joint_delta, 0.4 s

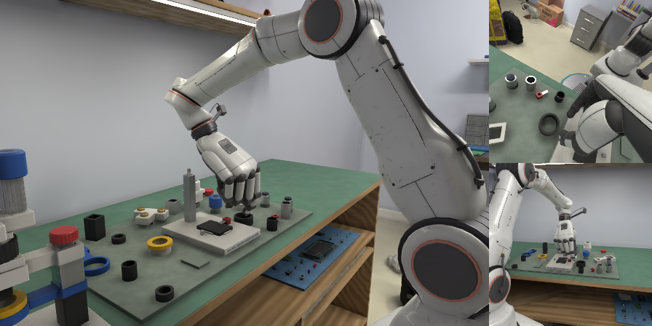R joints -10 26 86 -54 117 137, 575 -2 73, 21 -14 -97, -92 -35 -14, 15, tips 22 41 176, 22 94 178, 9 61 101, -14 57 87, -31 57 79. Torso joints 328. Base. Camera -117 462 359, 80 -56 -21, -57 -82 1

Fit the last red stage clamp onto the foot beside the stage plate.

R586509495434530267501t500500500i500499500m500500505r500500505l501500504 B500500500
